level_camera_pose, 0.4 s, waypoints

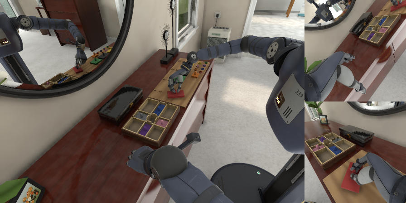R 88 635 828, -5 83 -56, -100 -2 6, 7, tips 14 35 124, 24 55 125, 7 58 126, -10 43 56, -22 42 51. L -50 510 262, 0 100 0, 64 0 -77, 96, tips 15 12 123, 21 -106 124, 4 -106 125, -13 -107 122, -28 -104 102. Base. Camera 1461, -6 65 76, 100 9 0
R522659457495583444400498506007t500500500i500500500m500500500r500500500l500500500 L487627316500600500564500423096t500500500i500500500m500500500r500500500l500500500 B500500500

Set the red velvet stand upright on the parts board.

R522659457495583444400498506013t500497500i500503500m500504500r500499501l501499500
